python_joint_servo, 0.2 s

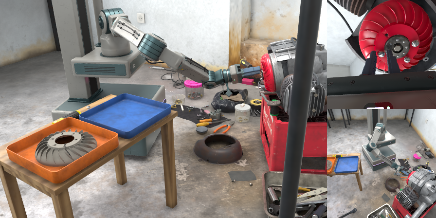R joints 48 96 54 95 -50 -62 96, 752 -29 430, 97 14 19, 3 74 -68, 21. Torso joints 105. Base. Camera 748 -1588 952, -25 87 -42, 97 25 -6
arm.servo_j([0.843, 1.669, 0.943, 1.666, -0.866, -1.083, 1.675])
arm.gripper.move(0.021)
torso.move(0.105)
base.move(0.000, 0.000, 0.000)

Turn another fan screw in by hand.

arm.servo_j([0.758, 1.566, 0.818, 1.670, -0.783, -1.186, 1.218])
base.move(0.000, 0.000, 0.001)
